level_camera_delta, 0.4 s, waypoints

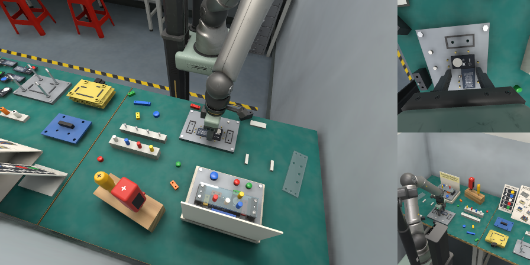R 73 589 407, 0 100 0, -27 0 -96, 60. Base. Camera 1440, 3 83 56, 100 -4 0

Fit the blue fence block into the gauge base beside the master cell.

R441478530500495500461 B500500500
